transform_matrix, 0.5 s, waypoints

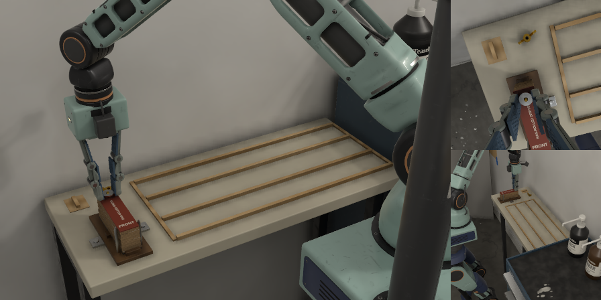R 500 318 86, 0 -1 -100, -1 -100 1, 21. Base. Camera -452 579 738, 76 -41 -51, -48 -88 -1
matrix: 1.000 -0.007 0.001 0.500 -0.007 -1.000 -0.007 0.318 0.001 0.007 -1.000 0.086; gripper: 0.021
base: 0.000 0.000 0.000

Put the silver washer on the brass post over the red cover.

matrix: 1.000 -0.007 0.003 0.500 -0.007 -1.000 -0.006 0.318 0.003 0.006 -1.000 0.081; gripper: 0.048
